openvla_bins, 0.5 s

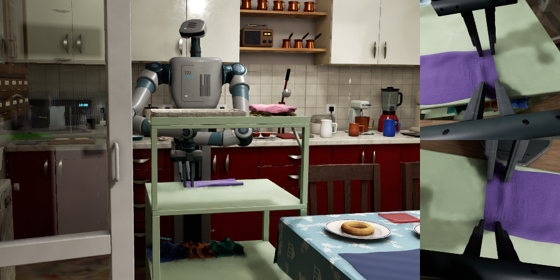R -104 216 2293, -1 99 12, 98 -2 20, 24. L -126 198 2403, 13 81 -57, -98 2 -20, 22. Base. Camera 1301, 1 -99 -12

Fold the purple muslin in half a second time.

128 128 128 128 128 128 18 128 127 128 127 128 128 16 128 128 128
